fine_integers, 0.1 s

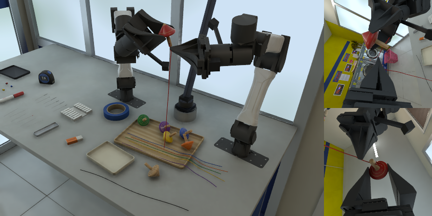R 286 106 470, 6 78 62, -94 -16 29, 48. L 306 147 444, 60 -79 -10, -22 -5 -97, 0. Camera 933 603 750, -66 -52 -54, -63 78 2
28641,10560,46973,-5440,8773,17286,4766,30606,14733,44433,-8813,19378,-18882,0

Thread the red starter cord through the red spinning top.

28634,10562,46948,-5438,8781,17285,4320,29872,14060,44540,-8191,19340,-18399,0
